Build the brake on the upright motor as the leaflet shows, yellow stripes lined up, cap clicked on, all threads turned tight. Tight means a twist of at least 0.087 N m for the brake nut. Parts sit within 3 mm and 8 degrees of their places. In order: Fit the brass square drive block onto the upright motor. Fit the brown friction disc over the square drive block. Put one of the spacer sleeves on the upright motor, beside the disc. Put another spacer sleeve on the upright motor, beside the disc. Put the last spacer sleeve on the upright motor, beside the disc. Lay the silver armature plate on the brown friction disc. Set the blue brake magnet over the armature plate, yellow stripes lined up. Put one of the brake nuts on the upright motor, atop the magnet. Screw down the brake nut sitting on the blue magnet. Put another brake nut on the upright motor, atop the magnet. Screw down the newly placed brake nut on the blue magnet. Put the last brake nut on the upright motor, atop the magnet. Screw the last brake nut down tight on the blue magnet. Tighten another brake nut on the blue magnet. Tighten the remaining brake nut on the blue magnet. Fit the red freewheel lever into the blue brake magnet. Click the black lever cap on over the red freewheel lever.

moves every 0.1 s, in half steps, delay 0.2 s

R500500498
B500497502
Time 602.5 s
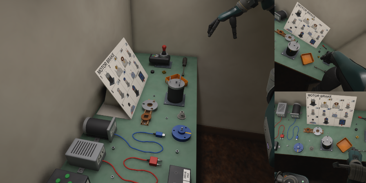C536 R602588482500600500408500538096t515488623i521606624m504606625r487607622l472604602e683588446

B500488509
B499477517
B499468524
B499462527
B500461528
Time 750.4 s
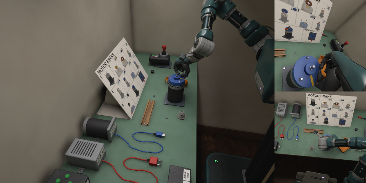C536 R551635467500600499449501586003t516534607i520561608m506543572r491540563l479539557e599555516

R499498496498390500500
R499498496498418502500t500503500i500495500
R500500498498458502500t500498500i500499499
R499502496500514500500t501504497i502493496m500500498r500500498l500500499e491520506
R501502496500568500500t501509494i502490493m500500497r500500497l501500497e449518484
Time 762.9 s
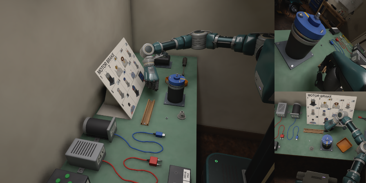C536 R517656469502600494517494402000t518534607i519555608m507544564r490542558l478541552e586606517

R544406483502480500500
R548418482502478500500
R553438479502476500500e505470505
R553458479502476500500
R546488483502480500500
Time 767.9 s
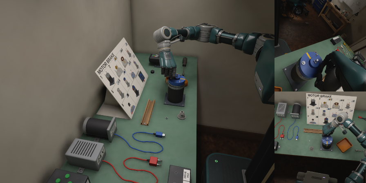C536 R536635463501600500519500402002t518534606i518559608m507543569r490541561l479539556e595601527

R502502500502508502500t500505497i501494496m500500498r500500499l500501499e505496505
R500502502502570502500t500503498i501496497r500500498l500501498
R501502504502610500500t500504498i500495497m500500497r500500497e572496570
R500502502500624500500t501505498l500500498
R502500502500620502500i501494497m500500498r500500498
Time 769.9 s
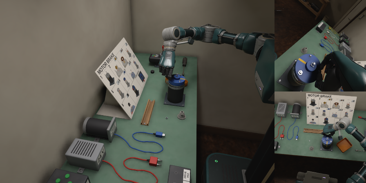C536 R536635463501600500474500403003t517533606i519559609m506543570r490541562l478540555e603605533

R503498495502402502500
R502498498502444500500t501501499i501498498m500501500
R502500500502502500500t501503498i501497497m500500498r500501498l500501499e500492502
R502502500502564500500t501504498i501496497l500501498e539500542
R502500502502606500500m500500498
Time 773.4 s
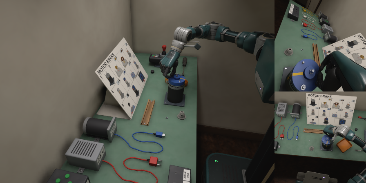C536 R536635464500600500421500439000t517536606i519556608m507543569r490541561l479540555e609602537

R501500496500504500500i500502500
Rt500497501
Rt500497501i499503500
R502500498t500497500
R502500498502496500500t501500500m500500502r500500502l500500501
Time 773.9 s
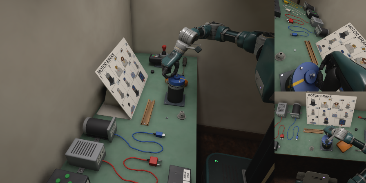C536 R536635463500600499411500455001t517534606i519558608m507543569r490541561l479540556e609602537

R502500498502464500500r500499503l500500502
R502500498502428500500m500500502
R500500498500406500500m500500502r500499503l500500502
R499500496500400500500m500500502
R499500494500396500500m500500502
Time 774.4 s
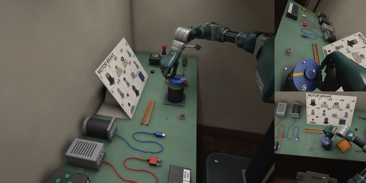C536 R536635464501600501431501428003t517534607i518560608m507543571r491540564l478540558e609603537

R501500494500388500500m500500502l501499501
R503498495500380500500t500503500i501496500
R503498495500380500500t500504500i501495500
R503498495500396500500t500504500i501495500e433486436
R504498497502436500500t500499499i500498499
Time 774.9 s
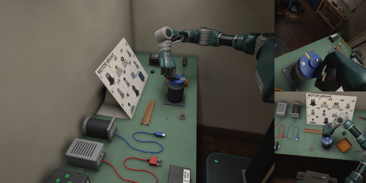C536 R536635463500600500523500403001t518535607i518559608m507543574r491540566l479539559e596607527

R504500499502488502500t501507495i501493495m500500498r499500499l500500499
R502502500502552502500t501509494i502491494m500500497r500500497l500500497
R500502502502600500500t501506497i501495497m500500497
R500500502500620500500t501508497i501493497m500500497r500500497
R502500502500622500500i501492496m500500497r500501498l500501498e579496564
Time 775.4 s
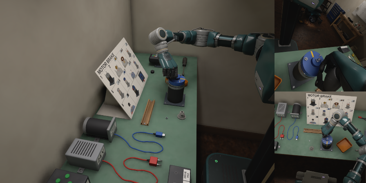C536 R536635462500600500536500407000t517535606i519557608m507543572r490540564l479539558e589606521

R502500502500614502500t502508496
R502500500500608502500t502509495i501491495m500501498r500501498l500501498
R504500499498604502500e543476530
R504500499498602502500t503510495i502490494m500501498r499501498
R504500499498582502500t501505497i501495497m500500499r500501500e507496503
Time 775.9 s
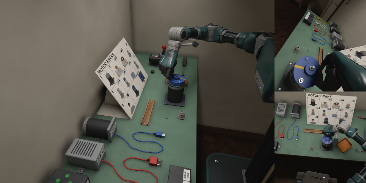C536 R536635463501600501439501421000t516536606i518557608m507544568r490541561l479540555e607605535

R502500498500546502500t500499500i500499500m500499501r500500501l500500501
R501500496500496500500i500501500
R501500496500446500500t500498500i500502500
R502500498500414500500
R499500496500402500500
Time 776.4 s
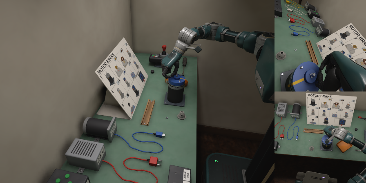C536 R536635464501600500412501453000t516535606i518557608m507543568r490541561l478540555e609603537

R499500494500398500500t500500501
R501500494500392502500t500501500
R501498496500384502500t502500501i500499500m499500505r500499505l501499504
R503498495500380500500t501505500i500495500m499500506
R503500495502380500500e419492426
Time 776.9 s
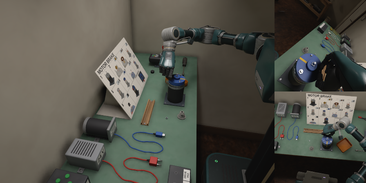C536 R536635463500600500488500401002t516534606i519559608m507543569r490541561l478540555e602607532

R503498495502410500500t500502500i500500499
R502498498502454500500t501505496i501494496m500501499r500500499l500500499
R502502500502516500500t501509494i502491494m500500497r500500497l500500497
R502502500502574502500t500505496i501494497e546504549
R502500502500612502500t500506497i501493497m500500497r500500497
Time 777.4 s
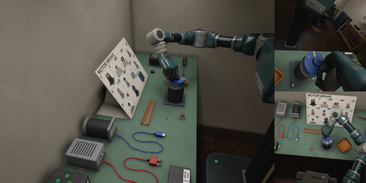C536 R536635462500600500557500418000t518536606i518557607m506543573r490540565l479539559e586606518

R502500502500622500500t501507496m500500497r500500497l500501498
R502500502500620500500t502508496i502492496m500500497
R502502500500612502500i502491495m500500497r499501498l500501498e566484548
R504500499498606502500t502509496m500501498
R506500499498602502500t501509495i501490494
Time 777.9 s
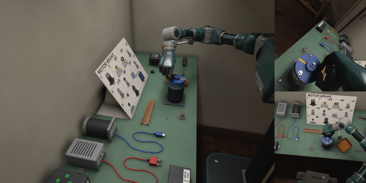C536 R536635463501600501464501407000t517536606i519557608m506543569r491540561l479540555e602607532

R506500497500596500500t501508496i501492495r500501499e514500510
R504500497500566500500t501503498i501497498
Rt500499500i501500500m500499501r500499500
R503500495500474502500t500498500i500501500r500499501
R501500494502428502500t500497500i500502500
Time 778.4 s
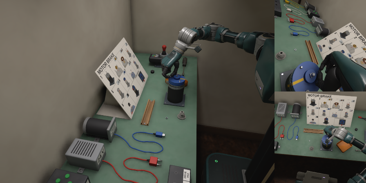C536 R536635464501600500411501454000t517536606i519557608m506544567r490541560l478540554e609604537

R499500496500402500500
R499500496500396500500t501500500
R499500496500392500500i500501500m500500501r500500501l500500501
R501500496500384502500m500500502r500500502l500500502
R501500494500380500500t500503500i500496500m500500506r500500506l501499505
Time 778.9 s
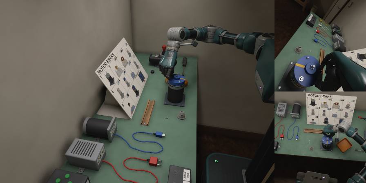C536 R536635463501600501460501408002t518534606i519559608m506543568r490540560l478540554e606606535

R503498495500380500500t500504501i500495500r500500505
R503498495500394500500i500495500
R504498497502436500500t500503498i500496497
R502500498502488502500t501510493i502491493m500501498r500500497l500500498
R502502500502552502500t501515489i503487490m500500497e532502535
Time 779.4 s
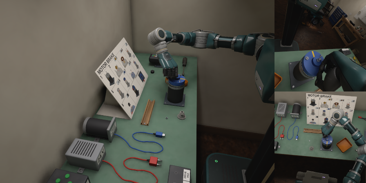C536 R536635462500600499555499417000t518536607i519557609m506543574r490540566l479539559e588608519

R502500502502600500500t501512492i502490494m500500497l501500497
R502500502500620500500t501511494i501492496m500500497r500500497l501501498e578500573
R502500502500622500500t502512492i502490494m500500497l501501498
R502500502500616502500t502514491i502488493m500500497r500500497l500500498
R504500499500610502500t502516490i503486491m500500497r500500497l500500498
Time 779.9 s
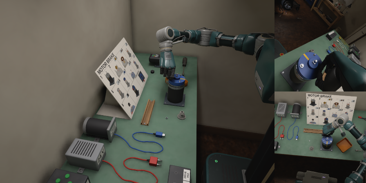C536 R536635463500600501493501400000t517536606i519557607m506543570r490540562l479540556e597608528

R506500499498606500500t502516490m500500497l500500498
R506500497498602500500i500484490m500500497
R502498498500576502500t502508496i501492496m500500499e505506503
R502498498500536502500t501500500i503499500m500500502r500500501l500500501
Rt501499500i503501500
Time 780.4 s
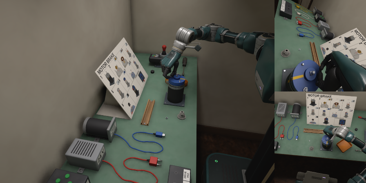C536 R536635464501600500419501442000t517537606i519557608m506543566r490540559l479540553e609605537

Rt501498500i502502500
Rt500497501i501503500
Rt500497500i500503500m500500501r500500501l500500501
Rt500499500i499501500m500500504r500500502l501499502
R500500498500474500500i498500500l501499503
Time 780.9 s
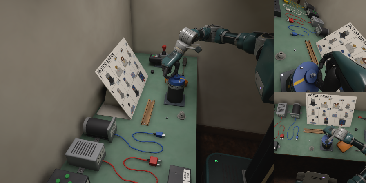C536 R536635464500600500411500455002t518534606i522559608m506543567r490540560l478540554e609606536

R499500496502436500500i498500500m500500503r500500502
R499500496502408500500m500500503r500500503l500500502
R499500496500396500500i498500500l500500502
R499500496500392500500m500500502
R501500496500386500500r500500502l500500502
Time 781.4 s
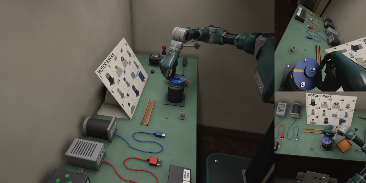C536 R536635463501600501434501425002t518534606i520560608m506543572r490540563l479539557e608607536

R503500493500380500500t500503500i500497500m500500501
R503500493500380500500t500505500i500495500
R503498495500392500500i500495500
R504498497500430500500t500499500i500499499
R502500498502480502500t500506496i501493495m500500498r500501498l500500498e488492488
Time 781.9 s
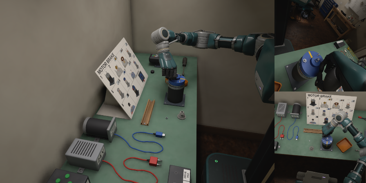C536 R536635463500600500540500409000t518536607i519558609m506543574r490540566l479539560e592610523

R502502500502546502500t501512492i503488492m500500497r500500497
R502500502502598500500t501510494i502491494m500500497l501500497
R502500502500620500500t501508496i501493497m500500497r500500497l501501497e576506571
R502500502500622500500t502509496i500491496m500500497r500500497
R502500500500618502500t503511494i502490494m500500497l500500498
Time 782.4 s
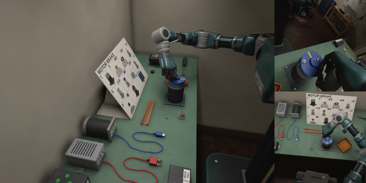C536 R536635463500600500528500404000t516536606i520557607m506543571r491540563l479539558e592610523

R502500500500612502500t503513493i502488493m500500497r500500497l500500498
R504500499498606502500i502487492m500500497l500500498
R506500497498602500500t503514492i499486491m500500497r499501497l500501498
R505500495498580502500t502507497i495491495m500500499r500500499l500500499e504506501
R502498498500546502500t501500500i501500500m500500502r500500502l500500501
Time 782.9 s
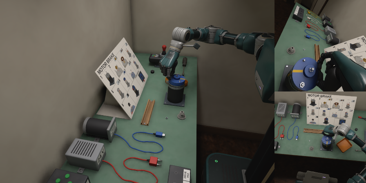C536 R536635464501600500425501433000t516537606i524556608m506543566r491540559l479540554e608608536

R500500498500496500500t501499500i503500500r500500502e502500502
R501502496502444500500t501498500i504502500e505496503
R501502496502410500500i501502500
R499500496500398500500t500498500i500502500
R497498496500394500500t500499500i498502500m500500502r500500502l500500501
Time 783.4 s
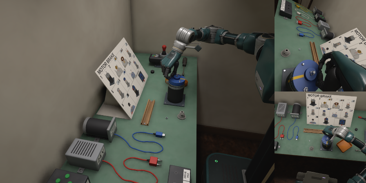C536 R537636464501600501424501435000t516535606i523558608m506543568r490540560l478540554e609608536

R499498494500386502500m500500503l501499502
R503498493500380502500t501501501i496499500m500500506r500500506l501499505
R503500495500380500500t501504501i497495500
R503498495500384500500e426484431
R503498495500418500500t500499500i499499499l500500501
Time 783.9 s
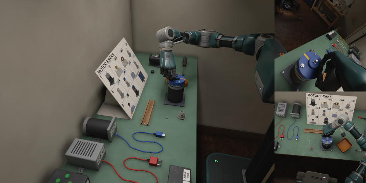C536 R536636463500600500515500401001t517535606i520559608m506543572r490540564l479539558e597611527

R502500498502464500500t501505496i501495496m500500499r500500499l500500499e478480479
R502502500502528500500t501507495i501493495m500500497r500500497l500500498e518482523
R502500502502586502500l500500497
R503500504500616502500m500500497r500500497
R502500502500624500500t501508496m500500497r500500497l501500498
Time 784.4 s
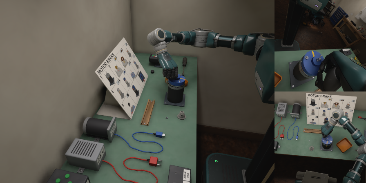C536 R536635462500600500544500410000t517536606i519557607m506543572r490540564l479539558e588606519

R502500502500620500500i502492496m500500497l501501498
R504500499498612500500t502509496m500500497r500500497l500501498
R504500499498608502500t503509495i502491495r499501498
R504500499500604502500t503510495i501490495m500501498l500501498
R504500497500590502500t502507497i500493497r500501500l500500499e507510503
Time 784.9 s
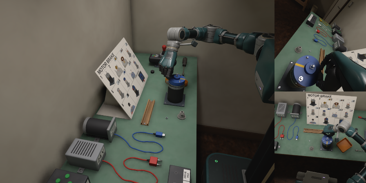C536 R536635464501600500444501417000t515536606i520557608m507543568r491540560l479540555e606606535

R502498498498556502500t500501499i500498499m500500501r501500501l501500500
R501500496498514502500t500499500i501501500r501499501l500499501
R501500496500460500500t500498500i500502500
R501500496502418500500t500498500i500502500
R499500496500400500500i500501500
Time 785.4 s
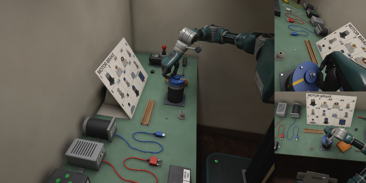C536 R536635464500600500412500452000t515536606i519557608m507544568r491540561l479540554e609606536

R499500494500394500500t500500501
R501500494500388502500t500501500i501500500
R501500494500382502500
R503498495500380500500t502504500i499495500m500500506r499500505l501499505
R503498495502382500500i499495500
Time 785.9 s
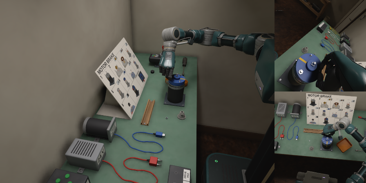C536 R536636463501600501476501403001t515535606i519559608m507544568r491540561l478540555e602609531

R503498495502406500500t502499500i499500500
R504500497502448500500t501506497i501495496m500500501r500501500l500501500e468488467
R504502499502508500500t501503497i501497497m500500498r500501498l500501498
R502500502502570502500t501504498m500500497
R500500502500610502500r500500498l500500498e570510568
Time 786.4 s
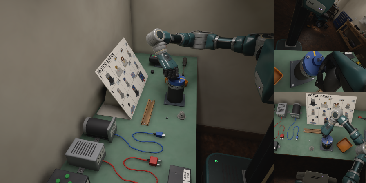C536 R536635462500600500558500418000t517536606i519557607m507543574r490540565l479539559e586609517

R502500502500624500500t502505498i501496498m500500498r500500498
R502500502498622500500i501495498m500500498l500500498
R502500500498614502500t502505498i501494497
R504500499498608502500t502506498i501493497r500500499e555480540
R504500497500606500500m500500499
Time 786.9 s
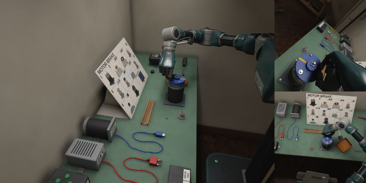C536 R536635463501600501476501403000t517536605i519558608m507543570r490541562l479540556e602610531

R504500497498598500500t501505498i501494497e516502510
R501500496498564502500t500502499i500497499
R501500496t500499500i500501500m500500501
Rt500499500i500502500
Rt500498501i500503500
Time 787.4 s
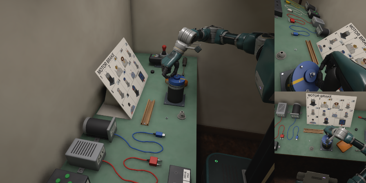C536 R536635464501600500411501455000t517536606i519558608m507543569r490541561l479540555e609608536

Rt501497501
hold
R502500498500496500500t500500499i500499500
R501498496500464500500i500499500m500500501r500500502l500500502
R501498496502426500500t500501500m500500502
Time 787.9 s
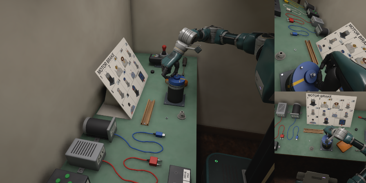C536 R536636464501600500411500455004t518533607i519560608m507543570r490541561l479540555e608608536

R499500496500402500500m500500503l500499502
R499500496500396500500i499501500m500500503r500500502l500500502
R499498496500390502500r500500502
R501498494500384502500m500500502r500500502l501500502
R503500493500380500500t500504500i501495500r500500502
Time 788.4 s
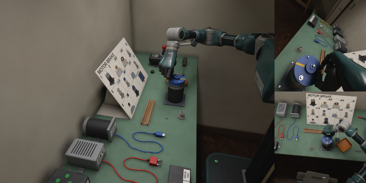C536 R536635463501600501464501407002t518534606i518560608m507543573r490540564l478539558e605610533

R503500495502380500500
R504498497502402500500t500504500i501495500
R504498497502444500500t500500499i500498499e466480467
R504500499502502500500t500507495i501492495m500500498r500500498l500500498e504476510
R502502500502564502500t502514491i503487491m500500497r500500497l500500497e542490548
